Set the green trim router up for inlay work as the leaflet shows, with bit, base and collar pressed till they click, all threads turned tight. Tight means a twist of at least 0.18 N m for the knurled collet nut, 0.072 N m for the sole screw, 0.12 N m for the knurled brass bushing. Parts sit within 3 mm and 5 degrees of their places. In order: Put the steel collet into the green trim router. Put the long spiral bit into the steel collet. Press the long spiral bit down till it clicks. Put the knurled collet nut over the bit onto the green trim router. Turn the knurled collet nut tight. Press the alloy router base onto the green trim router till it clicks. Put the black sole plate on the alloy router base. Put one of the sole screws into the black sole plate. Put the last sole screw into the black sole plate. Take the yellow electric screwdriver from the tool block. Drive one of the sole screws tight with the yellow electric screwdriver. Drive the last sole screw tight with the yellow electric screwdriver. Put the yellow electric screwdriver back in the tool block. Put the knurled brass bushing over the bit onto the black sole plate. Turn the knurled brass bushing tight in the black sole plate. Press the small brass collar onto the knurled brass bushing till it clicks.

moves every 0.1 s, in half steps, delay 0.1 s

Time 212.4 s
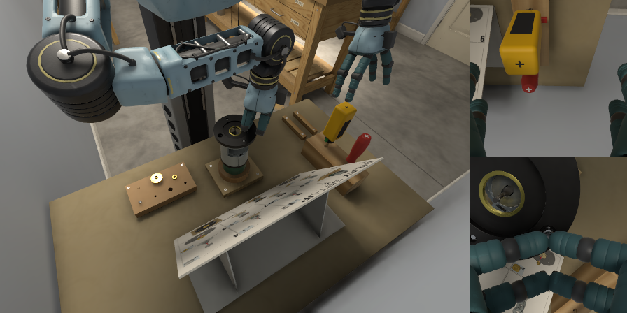C553 R516608354500600500534500594000t519492609i519508609m481506608r481494608e448551319 L579588371516595473586500552112t519566631i519434631m481434631r481566631e591543459

R498500501
hold
hold
Ri500494495
hold
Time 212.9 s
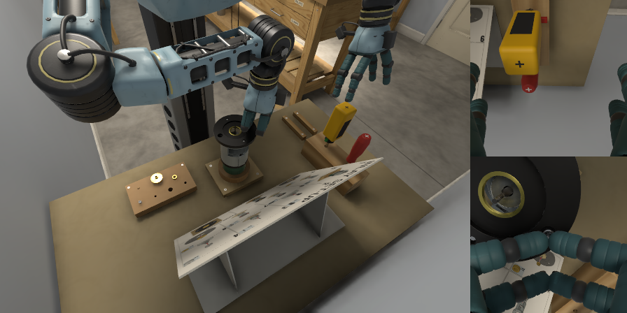C553 R516609354500600500534500594000t519492609i519508609m481506608r481494608e448551319 L579588371516595473586500552112t519566631i519434631m481434631r481566631e591543459

hold
Rt500503498
Rt500502499i500497498m500498499r500502499
R499498503t500499500i500501500m500501500r500499500
Rt500497500i500503500m500503500r500497500
Rt500495500i500505500m500505500r500495500
Rt500493500i500508500m500508500r500492500
Rt500494500r500493500
R498500501m500505501
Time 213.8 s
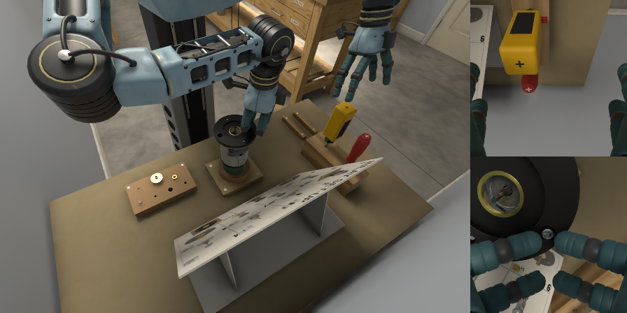C553 R516608354500600500534500594010t519486609i519513609m481512608r481488609e448551319 L579588371516595473586500552112t519566631i519434631m481434631r481566631e591543459

Rr500497500
hold
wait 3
R491482499500504500500
R480454492500508500500
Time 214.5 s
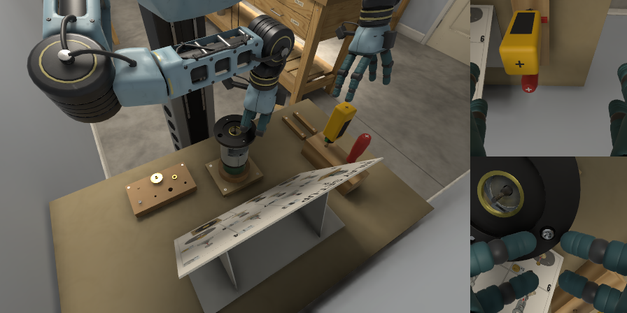C553 R516609354500600500534500594016t519484609i519516609m481516609r481484609e448551319 L579588371516595473586500552112t519566631i519434631m481434631r481566631e591543459

R452444479500518500500
R415456462500528500500
R386482447500536500500
R368504438500538500500
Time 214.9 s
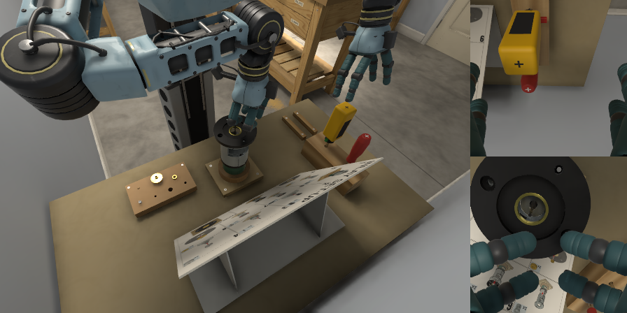C553 R508601350501600500544500590016t519484609i519516609m481516609r481484609e441548317 L580588371516595473586500552112t519566631i519434631m481434631r481566631e591543459

R366518437501540502500
R366530437499540503500
R368536438499540503500
R371544439499540503500
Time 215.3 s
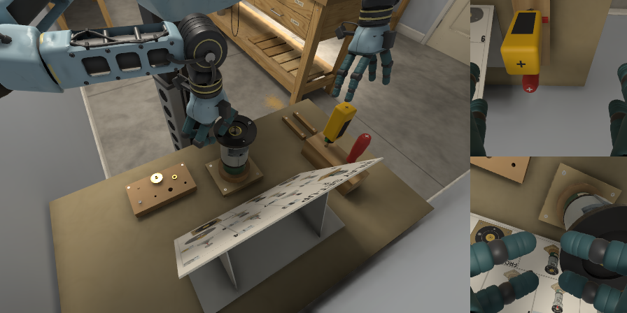C553 R486604339501600500563499577016t519484609i519516609m481516609r481484609e415542320 L579588371516595473586500552112t519566631i519434631m481434631r481566631e591543459

R374550442501540502500
R376556444501540502500
R381564444500540500500
R385572445498540501500
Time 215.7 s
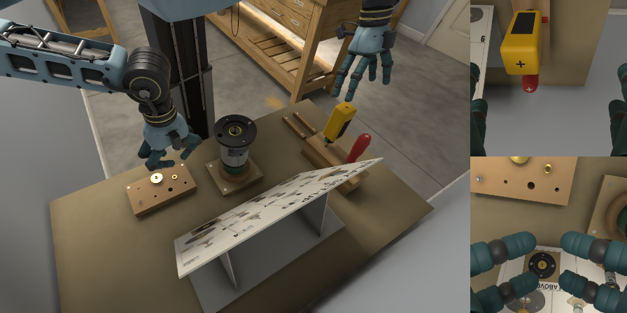C553 R465613329500600501579499561016t519484609i519516609m481516609r481484609e395532329 L579588371516595473586500552112t519566631i519434631m481434631r481566631e591543459

R390582447498540501500
R399592453498540501500
R412604461498540501500
R430614469498540501500
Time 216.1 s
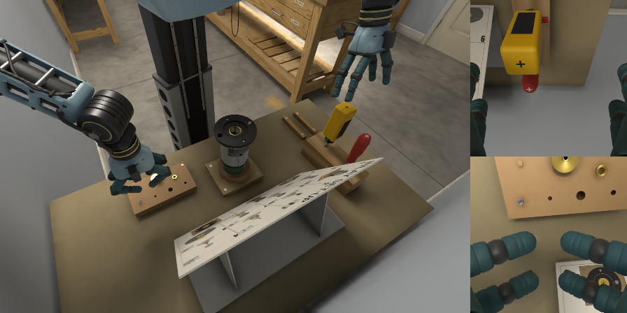C553 R447627320500600500591499540016t519484609i519516609m481516609r481484609e388526335 L579588371516595473586500552112t519566631i519434631m481434631r481566631e591543459

R453608480498532501500
R473592490498524501500
R490562497
hold
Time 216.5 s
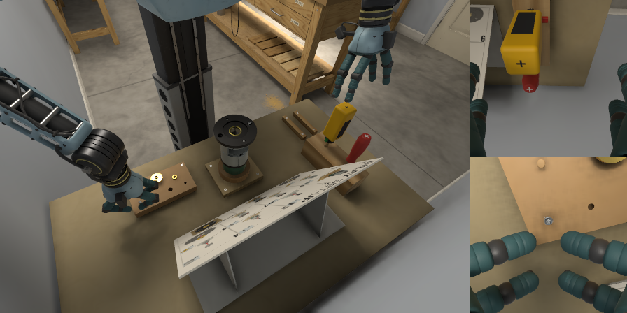C553 R439645316500600500597500523016t519484609i519516609m481516609r481484609e390532333 L579588371516595473586500552112t519566631i519434631m481434631r481566631e591543459

R501510502500502500500
hold
hold
hold
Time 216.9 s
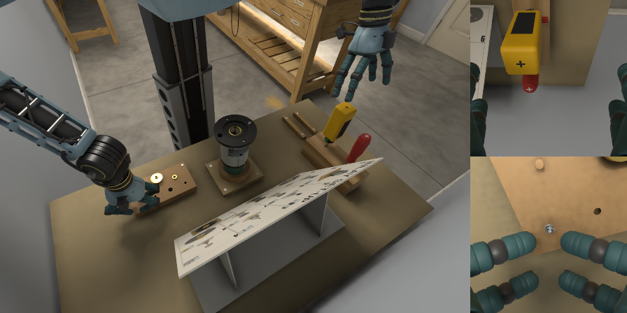C553 R439648316500600500598500522016t519484609i519516609m481516609r481484609e392534332 L579588371516595473586500552112t519566631i519434631m481434631r481566631e591543459

R501510502
R501520502
R501522502
R501518502
hold
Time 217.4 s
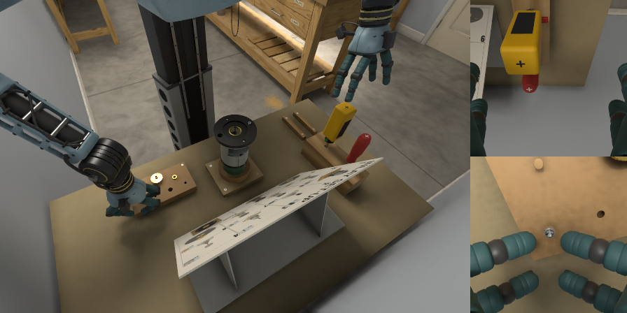C553 R439650316500600500598500522016t519484609i519516609m481516609r481484609e393536331 L579588371516595473586500552112t519566631i519434631m481434631r481566631e591543459

hold
hold
hold
Rt500505500i500495500m500495500r500505500
hold
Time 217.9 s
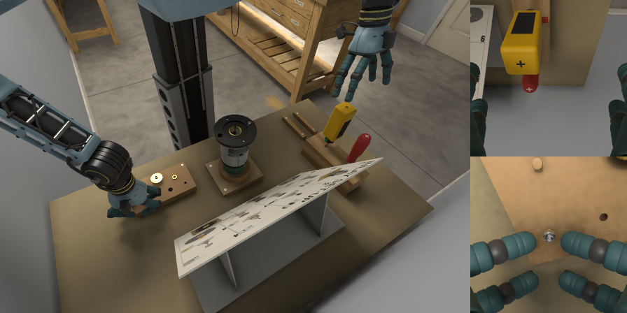C553 R439652316500600500598500522016t519484609i519516609m481516609r481484609e393537331 L579588371516595473586500552112t519566631i519434631m481434631r481566631e591543459

Rt500505500i500495500m500495500
Rt500505500i500495500m500495500r500505500
Rt500505500i500495500m500495500r500505500
Rt500505500i500495500m500495500
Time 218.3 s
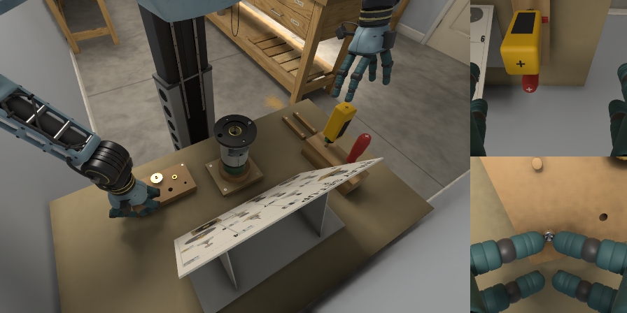C553 R439652316500600500598500522003t519490609i519510609m481510609r481490609e393537331 L579588371516595473586500552112t519566631i519434631m481434631r481566631e591543459

Rt500501500i500499500m500495500r500505500
Rt500501499i500499499m500499499r500501499
Rt500502498i500496497m500497497r500503498
Rt500504498i500494497m500495496r500504497
